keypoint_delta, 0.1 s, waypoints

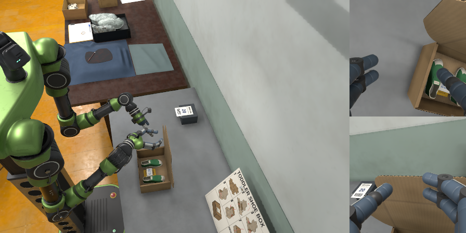R -59 1089 762, 88 26 41, 40 6 -91, 39, tips 0 -29 146, 12 28 147, -12 27 147. L -123 1257 934, 41 91 0, 40 -18 -90, 78, tips 0 48 145, 12 -47 146, -12 -47 147. Base. Camera 1444, 2 77 64, 100 -3 0

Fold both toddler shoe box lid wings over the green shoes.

R552510523509463498506459506t500500500i500500500m500500500 L497496523509493494500501499t500500500i500500500m500500500 B500500500
